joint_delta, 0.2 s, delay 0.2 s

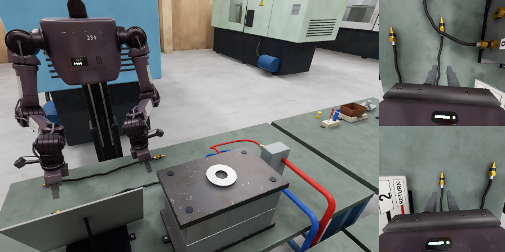R joints 12 11 -25 92 25 -102 83, 490 -196 978, 2 -18 -98, -100 -10 0, 24. L joints 12 7 -25 91 9 -103 101, 485 152 978, 1 18 -98, 100 -7 0, 24. Torso joints 934. Base. Camera 1180 30 1586, -79 35 -51, 40 92 1

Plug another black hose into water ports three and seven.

R505491495470519512529500 L503496492476520513530500 B500500500
